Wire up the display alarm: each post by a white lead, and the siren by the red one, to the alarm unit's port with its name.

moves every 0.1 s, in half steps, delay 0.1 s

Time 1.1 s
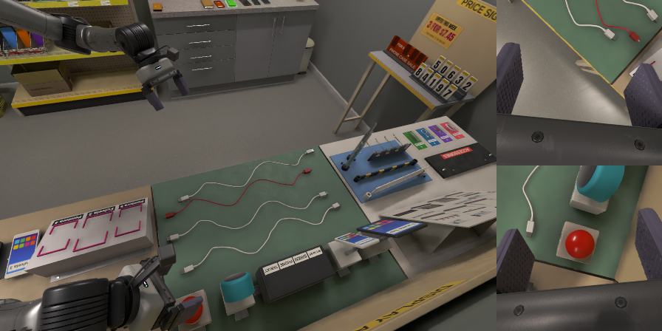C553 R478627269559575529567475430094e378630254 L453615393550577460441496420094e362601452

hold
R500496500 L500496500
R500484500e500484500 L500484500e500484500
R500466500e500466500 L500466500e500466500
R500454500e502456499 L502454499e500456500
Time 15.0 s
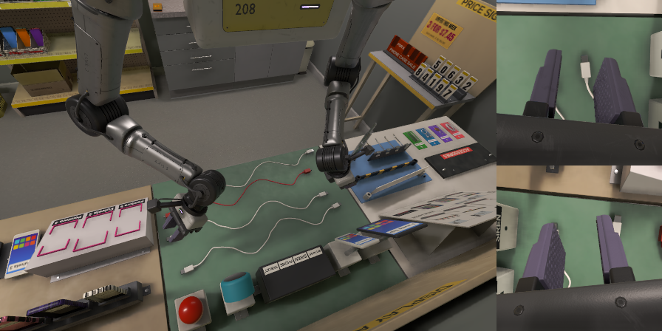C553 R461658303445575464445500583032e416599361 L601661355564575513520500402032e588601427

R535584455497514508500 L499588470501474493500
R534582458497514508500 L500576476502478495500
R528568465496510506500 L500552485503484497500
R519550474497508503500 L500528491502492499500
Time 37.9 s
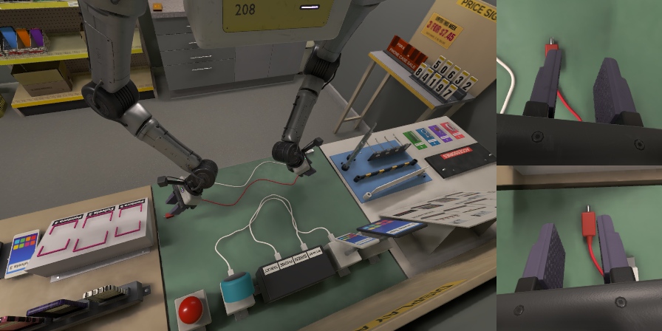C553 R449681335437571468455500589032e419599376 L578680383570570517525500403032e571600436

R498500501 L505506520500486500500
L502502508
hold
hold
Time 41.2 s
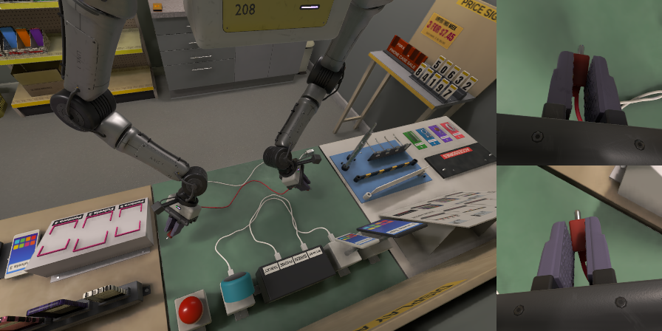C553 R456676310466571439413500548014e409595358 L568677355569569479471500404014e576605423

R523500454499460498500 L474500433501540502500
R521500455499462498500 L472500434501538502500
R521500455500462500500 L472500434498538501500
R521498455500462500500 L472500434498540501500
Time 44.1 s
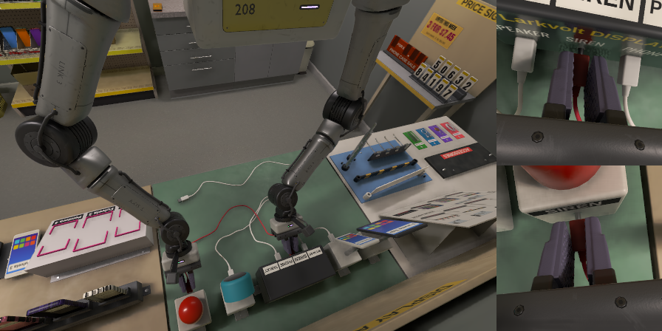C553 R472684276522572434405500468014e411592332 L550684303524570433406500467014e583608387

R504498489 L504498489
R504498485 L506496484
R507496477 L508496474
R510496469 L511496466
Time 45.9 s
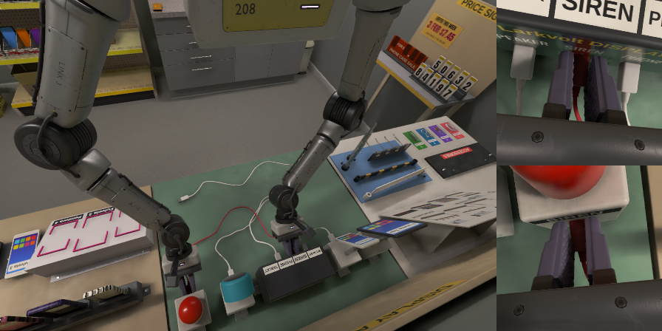C553 R473684274523572434405500467014e412591330 L551684301524570432406500467014e583608386

R500496500500500500511 L499498503500500500511
L498498501
hold
R498496501497500499500 L498496501
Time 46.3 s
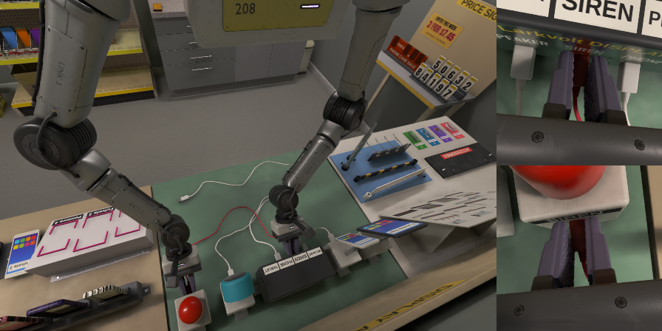C553 R473684274523572434405500467018e412591330 L551684301524570432406500467014e583608386

R496496506 L498492505
R496488511 L497486512
R493470523500502500500 L496472526
R487456539500504500500 L493458538500496500500e525500539
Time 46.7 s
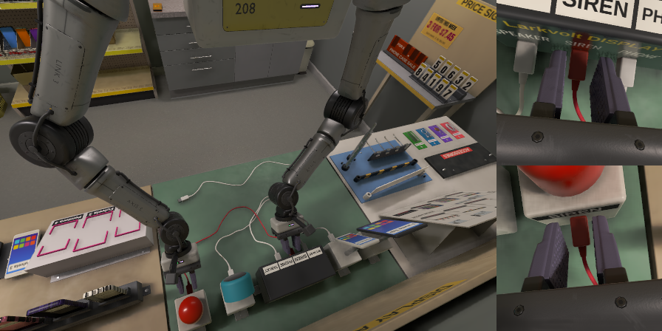C553 R472681276523571433405500468025e410590331 L550681303524570432406500467025e584608387

R483458554500512500500 L500458562500488500500e520500553
R485466562500522500507 L510464575500478500507
R487480568500532500500 L522480582500468500500
R487492568500538500500 L530492583500462500500
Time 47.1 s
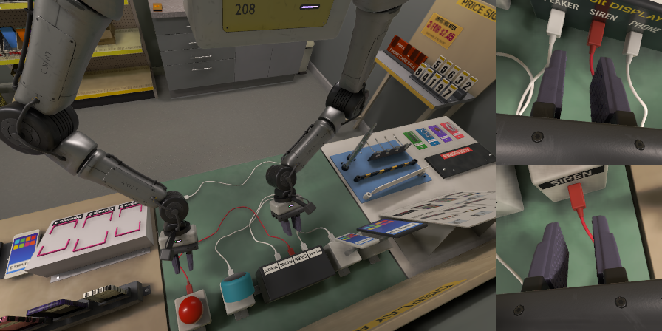C553 R469672288515571431402500479026e402587336 L551673317531570436410500456025e588607399

R488498565498538501500 L534498583499460498500
R490500564498538501500 L534500583499460498500
R488502565500540500500 L531502582500462500500
R488502565500540500500 L531500582500462500500
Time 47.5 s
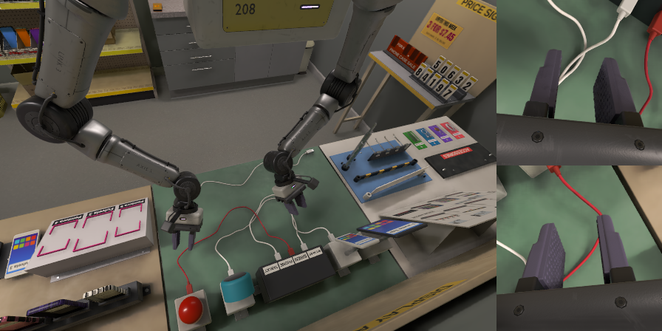C553 R466672302494571430400500508032e404591347 L558672335549570447427500432032e586606413

R488500565498540501500 L532500584502460499500
R488500565498538501500 L532500584502460499500
R488500565500538500500 L530500583500460500500
R488502565500540500500 L530502583500462500500
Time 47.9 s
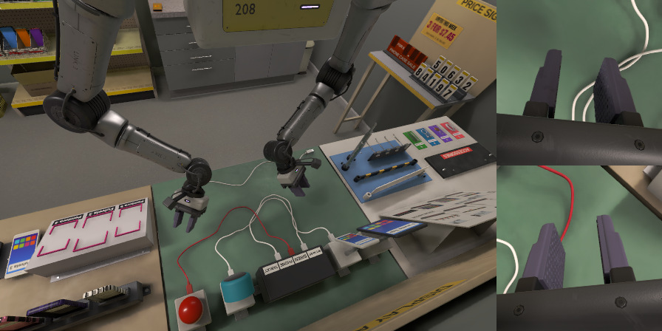C553 R464672317474571434407500537032e408594359 L565672353562570465450500413032e583603425

R491506566500540500500 L530500583500462500500
R492512568498538501500 L530500585500460500500
R489518567498538501500 L530502585500460500500
R489524567500538500500 L528502584502462499500
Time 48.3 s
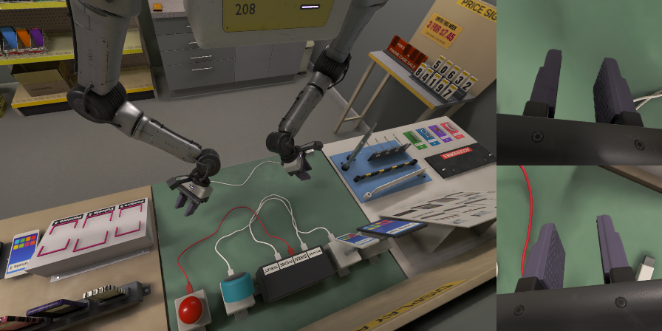C553 R461674333454570446425501566032e415598373 L572672374570571487481500402032e580598438

R490526569501538502500 L528508584500462500500
R490526569501538502500 L528514584500462500500
R493522561500536500500 L528520584501460502500
R493518552500530500500 L527524582501460502500
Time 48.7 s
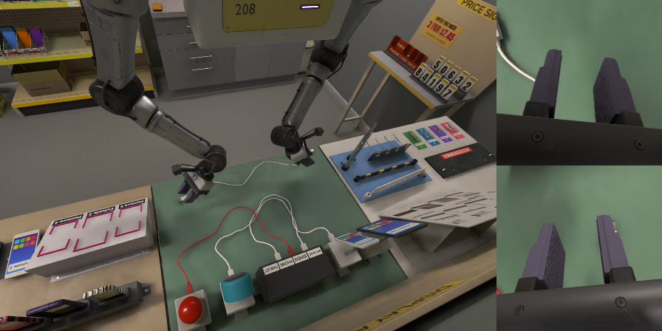C553 R459680348440570462446500584032e423599383 L578675393570571508511500401032e578593446

R495512533500518500500 L525524583500462500500
R497506517500510500500 L525524583500462500500
L522520571500466500500
L516516554500474500500
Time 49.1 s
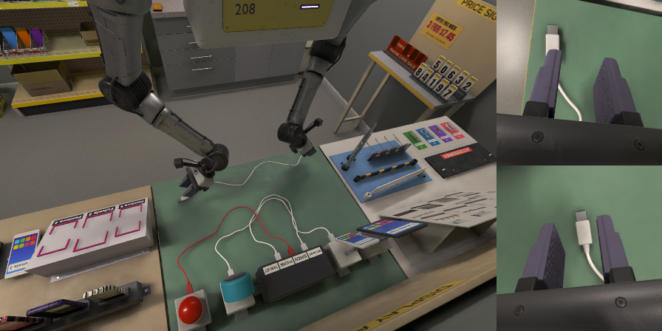C553 R458682352436570467454500589032e425599386 L583680409566571525535500406032e577591450

L509508533501484502500
L503504516
hold
R500500500
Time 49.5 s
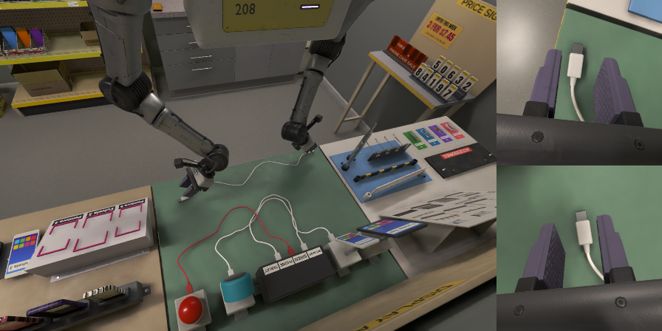C553 R458682352436570467454500589032e425599386 L585682415563571531545500410032e576589453

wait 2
R500502500 L502502499
R497506499500498500500 L504506500
R497518497 L505518502
R494528496500496500500 L506528504
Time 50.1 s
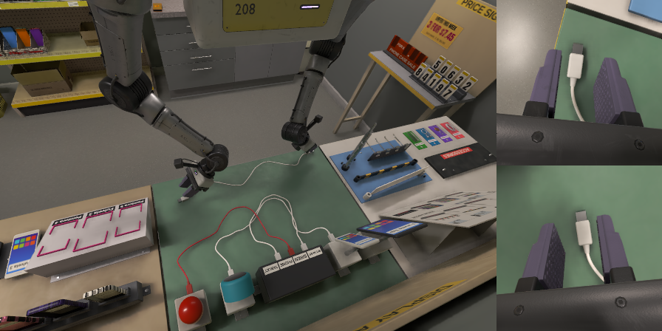C553 R458682352437570467454500589032e425599386 L585682415563571531544500410032e576589452

R494536496 L506536504
R496538500500498500468 L503538503500500500468
R500532500 L502530499
R502522499 L500520500
